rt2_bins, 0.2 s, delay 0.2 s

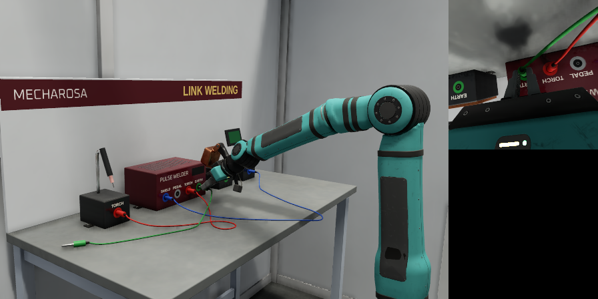R 794 18 49, 76 14 -64, -18 98 0, 15. Base. Camera -324 1033 452, 70 -69 -17, -70 -71 2

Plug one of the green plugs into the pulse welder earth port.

0 133 129 127 128 128 128 255 128 128 128
